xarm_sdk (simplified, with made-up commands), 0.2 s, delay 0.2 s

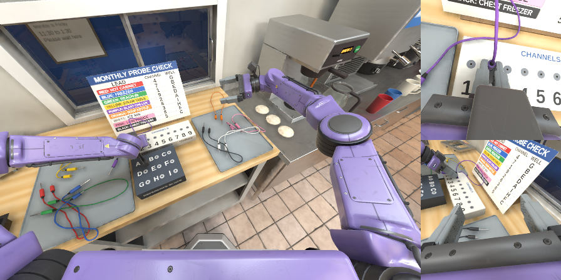R 695 -57 231, 9 96 -28, 95 0 30, 94. L 539 332 68, 66 28 -69, 40 -92 0, 12. Base. Head 0 52. Camera 123 -1 596, 62 0 -78, 0 -100 0
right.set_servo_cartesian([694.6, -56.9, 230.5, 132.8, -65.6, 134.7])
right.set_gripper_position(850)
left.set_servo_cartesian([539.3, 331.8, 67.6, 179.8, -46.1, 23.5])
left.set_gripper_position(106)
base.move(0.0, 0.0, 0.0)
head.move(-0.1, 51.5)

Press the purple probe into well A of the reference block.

right.set_servo_cartesian([696.5, -56.1, 229.9, 133.0, -65.7, 134.4])
left.set_servo_cartesian([539.0, 331.9, 66.6, 180.0, -44.7, 23.3])
left.set_gripper_position(242)
head.move(-0.1, 51.4)
